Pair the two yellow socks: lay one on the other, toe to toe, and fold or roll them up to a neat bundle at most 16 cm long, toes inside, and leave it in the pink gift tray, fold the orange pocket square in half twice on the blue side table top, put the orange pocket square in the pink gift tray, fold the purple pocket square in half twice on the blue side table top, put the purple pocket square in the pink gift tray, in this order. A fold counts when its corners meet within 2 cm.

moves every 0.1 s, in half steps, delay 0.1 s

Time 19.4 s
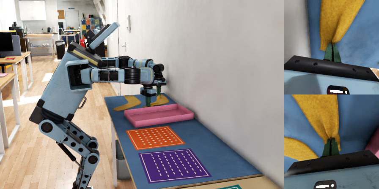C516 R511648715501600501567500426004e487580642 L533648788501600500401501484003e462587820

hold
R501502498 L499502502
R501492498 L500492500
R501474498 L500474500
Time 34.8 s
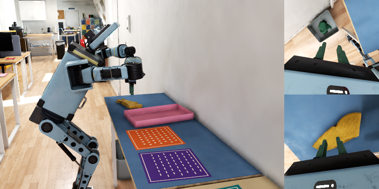C516 R480629734499600501523501403030e490574657 L475618826500600500445500416036e414573871

hold
R500500500501500498500
hold
hold
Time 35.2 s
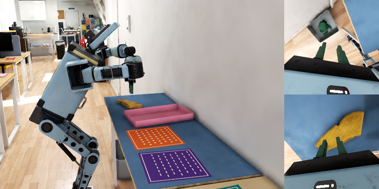C516 R480629735500600500522500403030e490574658 L475618826500600500445500416036e414573871

R497506497499494502540
R497516492499488502500
R493528484500480500500e499512487
R491536479500472500500e498512484
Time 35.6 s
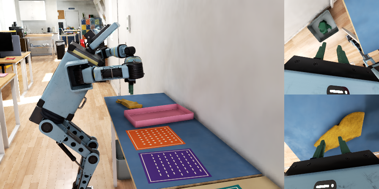C516 R479631734500600500528500404057e490576657 L475618826500600500445500416036e414573871

R488542476500468500500
R488546476500466500500
R490544477500470500500
R492538482500476500500
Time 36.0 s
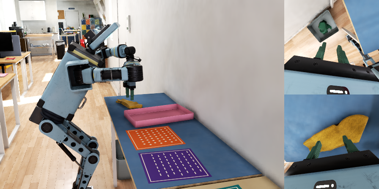C516 R477639729500600500548500412070e490579653 L475618826500600500445500416036e414573871

R495532487497484501500
R496524494500492500500
R498516499500496500500
R500510500
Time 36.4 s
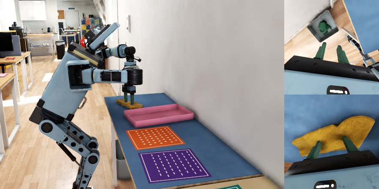C516 R476646727500600500559500419070e489583651 L475618826500600500445500416036e414573871

hold
hold
R498506499500500500493
hold
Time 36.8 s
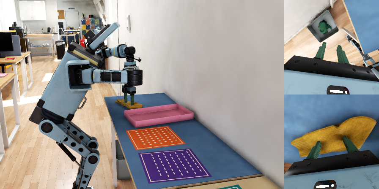C516 R476647727500600500560500420063e489584651 L475618826500600500445500416036e414573871

R499506497498502499493
R501506498
R501506498497500501493
hold
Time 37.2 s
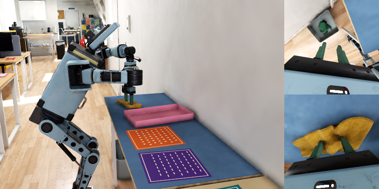C516 R476647727500600500559500419051e490584651 L475618826500600500445500416036e414573871

R501506498500500500493
hold
R501506498500500500493
R498506499
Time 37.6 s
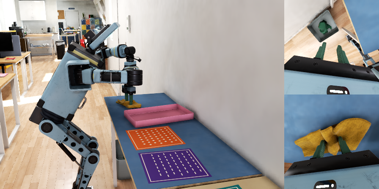C516 R476647727500600500560500420038e489584651 L475618826500600500445500416036e414573871

R498506499498502499493
R500506500
R501506498499500502493
R501506498499500502500
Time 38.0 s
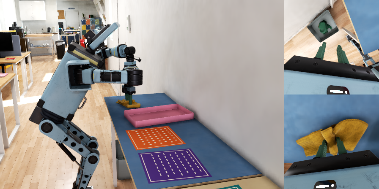C516 R476647727500600500559500419025e490584651 L475618826500600500445500416036e414573871

R501506498500500500493
hold
R500506500498502499493
hold
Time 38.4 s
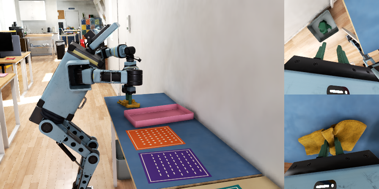C516 R476647727500600500560500420015e489584651 L475618826500600500445500416036e414573871

R499506497500500500494
hold
hold
hold
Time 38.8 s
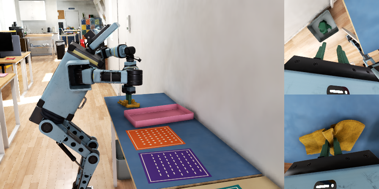C516 R476647727501600500560500420013e489584651 L475618826500600500445500416036e414573871

R500498500499502502495
R500486500
R500468500
R500450500
R503436499e497460497
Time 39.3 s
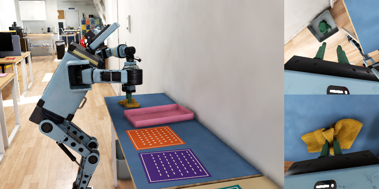C516 R476643727500600500559500419013e489582651 L475618826500600500445500416036e414573871

R508426497499502502500e494450498
R519422490499504502500
R531424482500506500500
R545426473498508499500
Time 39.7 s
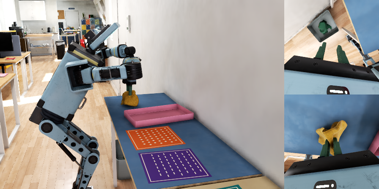C516 R478628726499600500558500419013e488573649 L475618826500600500445500416036e414574871

R557426467497508501500
R567434463499510502500
R574448457500510500500
R582464453500510500500
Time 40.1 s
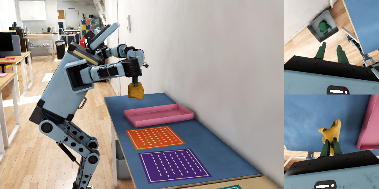C516 R492611718499600499552500415013e484567641 L475618826500600500445500416036e414574871

R587478451500510500500e488494476
R590492448498510499500
R593500447499510497500
R594504445501510498500
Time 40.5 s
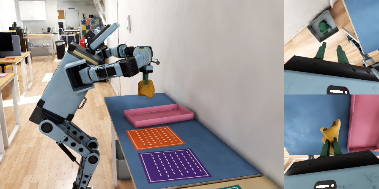C516 R508607708498600499547500412013e483567637 L475618826500600500445500416036e414574871

R594506445500510500500
R593508447498510499500
R592514449499510497500e507502514
R587524451499508497500
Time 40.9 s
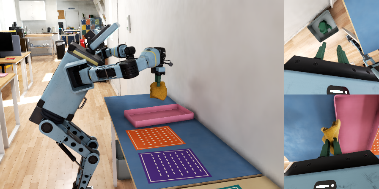C516 R528608696498600500540500409013e483569637 L475618826500600500445500416036e414574871

R579534454499508497500
R563548463500506500500
R547558469
R530562473503502499500
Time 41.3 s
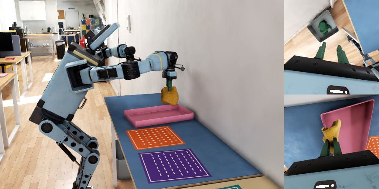C516 R545614686498600500536500407013e485572640 L475618826500600500445500416036e414574871

R519558475506502500500
R513552469512502503500
R512548466517500507500
R513544462520500508500
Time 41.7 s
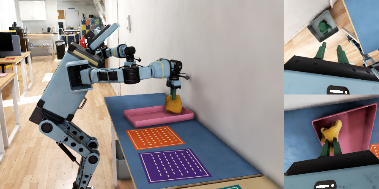C516 R550627680497600504535505406013e485579639 L475618826500600500445500416036e414574871

R513540462523502507500e496522488
R513534462523502507500
R513530462520502508500
R514528465520500508500
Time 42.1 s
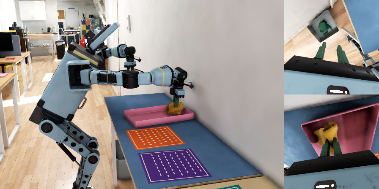C516 R553635672492598520534522409013e484584636 L475618826500600500445500416036e414573871

R514524467520500508500
R512520470517500507500
R510514476513500505500
R507510483509500504500
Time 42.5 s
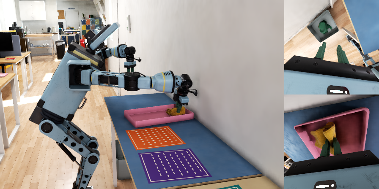C516 R556641664486593534532537413013e487588642 L475618826500600500445500416036e414573871

R504506491506502502500
R502504496504502502500
R499502497502500501500
hold
